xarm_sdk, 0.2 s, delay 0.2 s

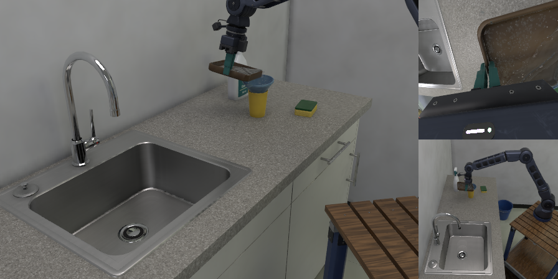R 756 479 1112, -3 22 -98, 80 -58 -15, 5. Camera -642 737 1546, 89 -12 -44, -14 -99 -2
arm.set_servo_cartesian([755.9, 478.8, 1111.7, -171.1, -8.9, 52.6])
arm.set_gripper_position(42)

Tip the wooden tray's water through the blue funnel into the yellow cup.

arm.set_servo_cartesian([755.3, 477.9, 1114.5, -170.4, -9.6, 52.5])
arm.set_gripper_position(0)
